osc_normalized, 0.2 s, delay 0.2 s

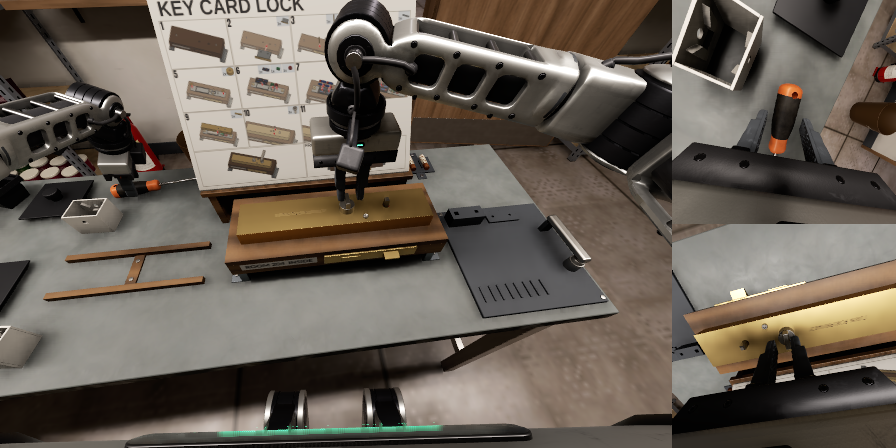R 414 -31 158, 0 0 -100, -10 100 0, 20. L 579 471 28, 7 32 -95, 94 28 17, 46. Base. Head -1 53. Camera 114 -1 466, 60 -1 -80, -2 -100 0

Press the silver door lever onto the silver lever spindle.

[-0.035, -0.277, -0.027, 0.000, 0.000, 0.000, 0.42, -0.127, -0.010, 0.200, -0.124, 0.031, -0.047, 0.16, 0.000, 0.000, 0.000, 0.000, 0.000]
